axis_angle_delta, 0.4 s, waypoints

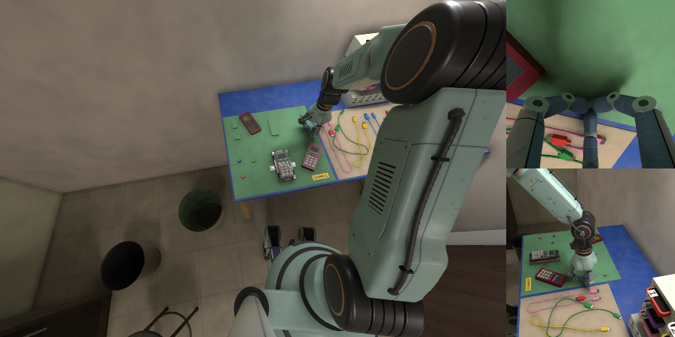R 504 -22 5, 0 0 -100, 100 2 0, 7, tips 0 -11 133, 10 6 133, -10 5 133. Base. Camera 35 213 619, 41 2 -91, 5 -100 0

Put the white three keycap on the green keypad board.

position: -2.6 1.6 1.7; rotation: 0.07 -0.09 0.99 19.2; gripper: 0.0; thumb: 0.0 0.4 -0.3; index: -0.7 -0.4 -0.5; middle: 0.7 -0.3 -0.5
base: 0.0 0.0 0.0
